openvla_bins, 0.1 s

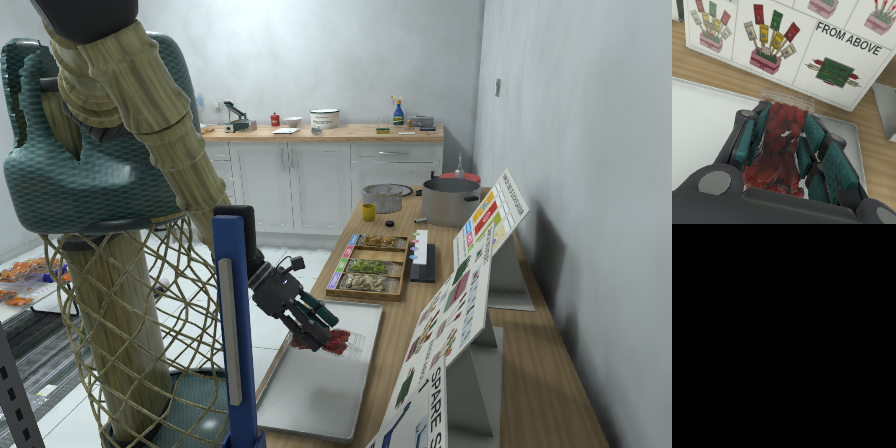R -30 211 865, 74 67 5, -25 35 -90, 43. Camera 599, -4 -94 -35

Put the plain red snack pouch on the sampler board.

134 119 148 128 128 128 98
